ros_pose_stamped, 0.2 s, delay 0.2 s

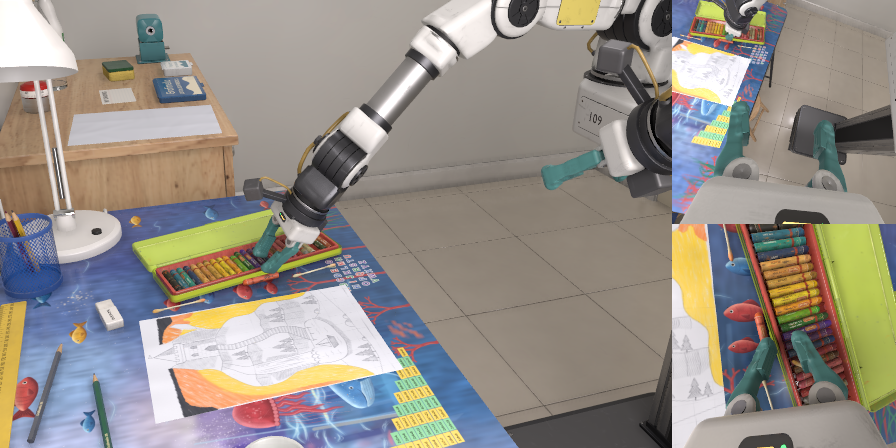R 673 -153 750, 53 -21 -82, 17 -92 34, 18. L 407 198 990, 9 -78 -62, -100 -8 -4, 72. Camera 851 746 1250, -27 -86 -44, -95 30 0
right_pose: {position: {x: 0.6732, y: -0.1534, z: 0.7498}, orientation: {x: 0.946, y: 0.129, z: 0.258, w: 0.145}}
right_gripper: {position: 0.0178}
left_pose: {position: {x: 0.4073, y: 0.1981, z: 0.9900}, orientation: {x: 0.654, y: -0.618, z: 0.333, w: 0.282}}
left_gripper: {position: 0.0720}

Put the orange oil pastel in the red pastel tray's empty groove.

right_pose: {position: {x: 0.6702, y: -0.1338, z: 0.7475}, orientation: {x: 0.946, y: 0.129, z: 0.258, w: 0.145}}
right_gripper: {position: 0.0180}
left_pose: {position: {x: 0.4072, y: 0.1981, z: 0.9899}, orientation: {x: 0.654, y: -0.618, z: 0.333, w: 0.282}}
